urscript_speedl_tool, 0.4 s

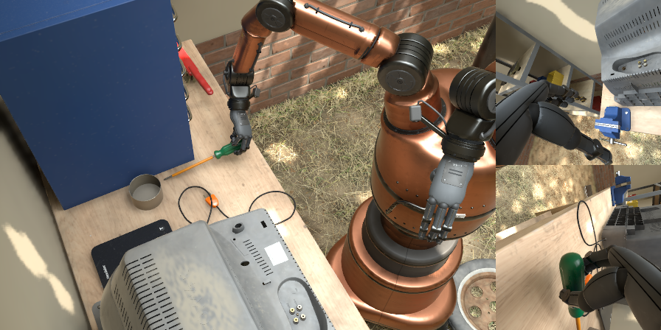R -50 1332 990, -39 90 -18, 45 1 -89, 24, tips 13 22 104, 20 59 105, 6 58 106, -9 35 49. L 299 836 483, 0 100 0, 33 0 94, 81, tips 13 10 103, 18 -89 104, 3 -89 105, -11 -90 102. Camera 1384, -1 82 57, 100 1 0

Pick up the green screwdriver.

speedl(in_tool([-0.005, -0.001, -0.006, 0.00, 0.00, 0.00]), a=5) # right
rq_move(234) # right
set_thumb([0.003, 0.027, -0.012]) # right
set_index([-0.002, -0.019, -0.005]) # right
set_middle([-0.001, -0.019, -0.008]) # right
set_ring([0.000, 0.000, -0.002]) # right
speedl(in_tool([0.000, 0.000, 0.000, 0.00, 0.00, 0.00]), a=5) # left
rq_move(0) # left
set_thumb([0.000, 0.000, 0.000]) # left
set_index([0.000, 0.000, 0.000]) # left
set_middle([0.000, 0.000, 0.000]) # left
set_ring([0.000, 0.000, 0.000]) # left
